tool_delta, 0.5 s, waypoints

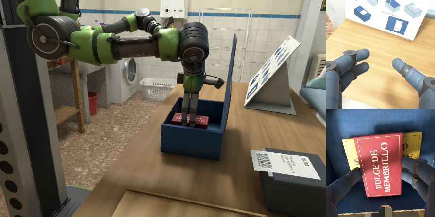R 90 285 653, 0 100 0, -24 0 -97, 56, tips 0 -36 145, 12 38 147, -12 37 146. L 94 142 1085, 84 54 -3, -4 0 -100, 34, tips 0 26 146, 12 -25 147, -12 -25 146. Base. Camera 1206, 1 37 93, 100 -3 0

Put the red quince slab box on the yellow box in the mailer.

R500501519501501500485t500517496i500485498m500484498 L500500500500500500501t500500500i500500500m500500500 B500500500
